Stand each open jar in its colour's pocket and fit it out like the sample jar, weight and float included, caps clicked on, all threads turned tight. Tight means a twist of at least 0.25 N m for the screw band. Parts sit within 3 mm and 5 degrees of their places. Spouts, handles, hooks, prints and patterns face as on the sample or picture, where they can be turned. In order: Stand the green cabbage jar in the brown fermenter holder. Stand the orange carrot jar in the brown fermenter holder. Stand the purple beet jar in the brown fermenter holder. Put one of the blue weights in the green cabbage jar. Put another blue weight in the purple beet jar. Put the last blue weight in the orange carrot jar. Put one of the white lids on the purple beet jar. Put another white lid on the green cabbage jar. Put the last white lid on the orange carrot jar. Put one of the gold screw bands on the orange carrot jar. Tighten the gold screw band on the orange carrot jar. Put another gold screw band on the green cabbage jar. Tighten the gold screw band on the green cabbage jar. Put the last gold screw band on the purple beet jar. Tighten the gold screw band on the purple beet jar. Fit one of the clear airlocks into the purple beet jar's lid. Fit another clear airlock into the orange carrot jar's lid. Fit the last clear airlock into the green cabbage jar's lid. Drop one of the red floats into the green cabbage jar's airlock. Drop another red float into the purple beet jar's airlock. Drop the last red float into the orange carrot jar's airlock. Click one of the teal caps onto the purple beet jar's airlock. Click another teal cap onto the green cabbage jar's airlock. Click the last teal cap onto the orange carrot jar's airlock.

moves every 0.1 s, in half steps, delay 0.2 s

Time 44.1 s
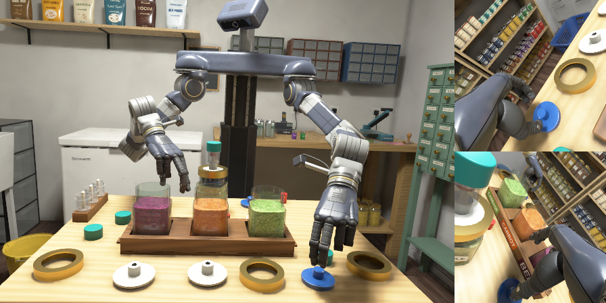C511 R467566449510599491568487428096t515491624i523603625m506602625r490540566l479539560e422555536 L554575388494599488545514588040t515481625i523426625m507426625r490460566l478461560e598531490

R479532503498492502500
R491516503
R498504502
hold
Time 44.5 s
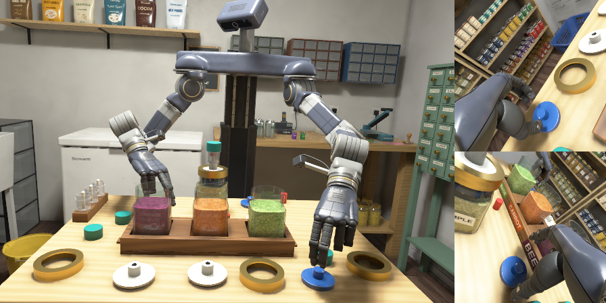C511 R459575449511599491574486434096t515491624i523603625m506602625r490540566l479539560e423557539 L554575388494599488545514588040t515481625i523426625m507426625r490460566l478461560e598531490

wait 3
R504498503 L502498502
L504498503
hold
hold
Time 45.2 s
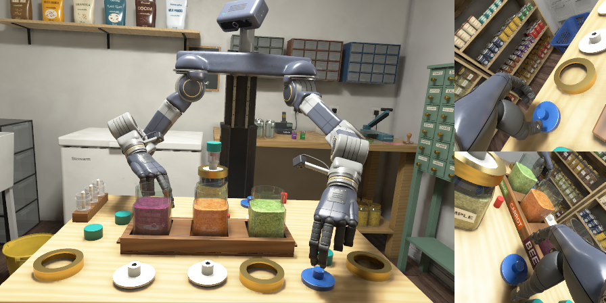C511 R460575449510599491574486434096t515491624i523603625m506602625r490540566l479539560e423557539 L554575388494599488545514588040t515481625i523426625m507426625r490460566l478461560e598531490

hold
Rt500510501i500493500m500492500 L498516502t500493500i500505500m500505500
Rt500514501i500489500m500488500 L496530501
Rt500512500i501490500m500489500 L498532502t500494500i500505500m500505500
